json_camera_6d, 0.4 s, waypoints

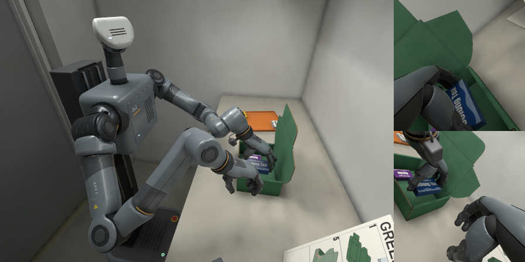R 135 173 619, 11 83 54, 97 -21 13, 40, tips 17 19 124, 26 75 124, 6 75 124, -15 75 121. L 234 136 788, 2 84 54, -98 -9 18, 85, tips 17 4 123, 28 -96 124, 6 -98 124, -17 -96 121. Base. Camera 1483, -3 -85 -53
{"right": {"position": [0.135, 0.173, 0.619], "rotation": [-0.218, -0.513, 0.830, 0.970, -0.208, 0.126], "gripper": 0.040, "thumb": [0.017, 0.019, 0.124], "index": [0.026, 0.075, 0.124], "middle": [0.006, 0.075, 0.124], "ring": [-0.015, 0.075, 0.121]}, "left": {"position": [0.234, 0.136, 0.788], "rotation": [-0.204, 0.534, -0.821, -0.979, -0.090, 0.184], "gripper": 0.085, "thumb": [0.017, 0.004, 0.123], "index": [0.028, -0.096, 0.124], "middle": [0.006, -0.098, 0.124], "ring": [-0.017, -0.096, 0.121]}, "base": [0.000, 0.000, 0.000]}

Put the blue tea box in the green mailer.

{"right": {"position": [0.135, 0.172, 0.620], "rotation": [-0.218, -0.513, 0.830, 0.970, -0.208, 0.126], "gripper": 0.041, "thumb": [0.017, 0.018, 0.124], "index": [0.026, 0.075, 0.124], "middle": [0.006, 0.075, 0.124], "ring": [-0.015, 0.075, 0.121]}, "left": {"position": [0.236, 0.189, 0.821], "rotation": [-0.203, 0.528, -0.825, -0.979, -0.088, 0.184], "gripper": 0.070, "thumb": [0.018, -0.012, 0.125], "index": [0.027, -0.085, 0.126], "middle": [0.006, -0.095, 0.124], "ring": [-0.017, -0.092, 0.121]}, "base": [0.001, 0.000, 0.000]}
